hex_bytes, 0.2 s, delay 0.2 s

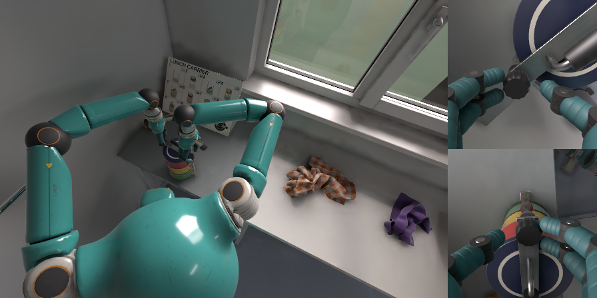R -104 786 470, 0 100 0, -55 0 -83, 34, tips 0 -26 145, 12 25 147, -12 26 146. L -231 788 541, 1 100 0, 23 0 -97, 35, tips 0 26 146, 12 -25 147, -12 -26 146. Base. Camera 997, 3 85 53, 100 -4 0

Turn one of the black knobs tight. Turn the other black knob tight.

7F88077FF7F97F130FBA78008008008008008008008008008008008007FD7FF7C2B9E800800800800800800800800800800800800
